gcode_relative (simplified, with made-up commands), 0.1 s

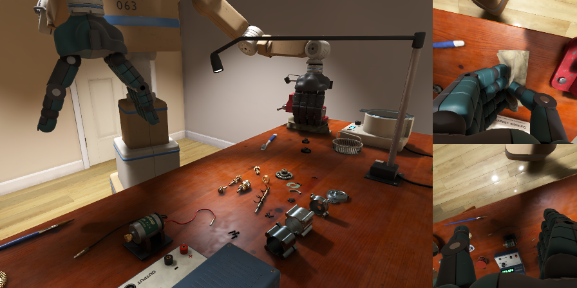R 662 -241 967, 0 0 -100, 0 100 0, 156, tips 0 -96 181, 43 93 184, 14 93 184, -14 93 184, -43 93 184. L 473 555 820, 4 -9 -99, -53 84 -10, 0, tips 0 20 179, 43 -5 183, 14 -5 183, -14 -5 183, -43 -5 183. Camera 1247 -300 1094, -83 46 -33, 48 88 0

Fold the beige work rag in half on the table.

T2 G91 G1 X-0.4 Y0.2 Z-0.3
